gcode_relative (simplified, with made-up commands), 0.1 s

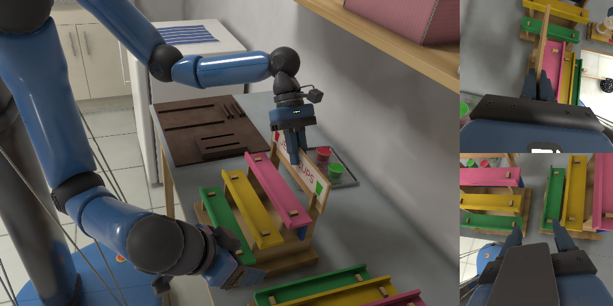R 422 -468 198, 66 29 -70, 41 -91 0, 64. L 598 -237 237, 9 -59 -80, -99 -16 0, 10. Base. Camera 300 -854 738, 17 78 -60, 98 -18 5

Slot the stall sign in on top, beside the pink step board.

T2 G91 G1 X0.0 Y0.3 Z-2.4 A0.0 B0.0 C0.0 S0.0
